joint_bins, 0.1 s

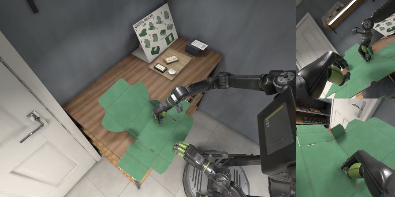R joints 45 28 -53 87 47 -57 32, 557 -62 878, -7 29 -96, 95 31 2, 0, tips 13 50 121, 22 51 126, 2 48 122, -12 45 118, -27 53 109. L joints -12 28 -27 131 -22 -27 39, 415 87 946, 68 -29 -67, -62 25 -74, 18, tips 16 -34 122, 21 -66 124, 4 -68 124, -13 -72 122, -28 -74 109. Torso joints 465. Base. Camera 487 401 1770, 17 -55 -82, -96 -29 0

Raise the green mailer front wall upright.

128 128 128 128 128 128 128 1 127 124 131 129 131 130 128 130 130 128 128 128 128 128 128 113 111 139 116 114 162 127 91 128 128 128 128 128 128 128 128 128 128 128 128 128 128 128 128 128 128 128
